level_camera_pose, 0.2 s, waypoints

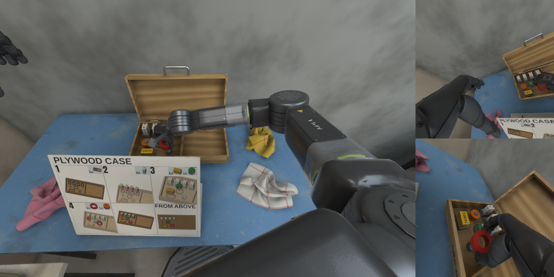R -175 554 430, -5 100 4, -73 -6 68, 49, tips 15 14 124, 24 78 126, 6 78 125, -10 43 56, -22 42 51. L -352 152 274, 0 100 0, 37 0 -93, 96, tips 15 12 123, 21 -106 124, 4 -106 125, -13 -107 122, -28 -104 102. Base. Head -22 50. Camera 647, 0 77 63, 100 -1 0
R456638357495600504427494568049t500500500i500500500m500500500r500500500l500500500 L412538318500600500537500407096t500500500i500500500m500500500r500500500l500500500 B500500500 E500500

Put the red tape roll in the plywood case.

R455641357495600504427493568034t501518497i499491499m500491498r500499501l501499501
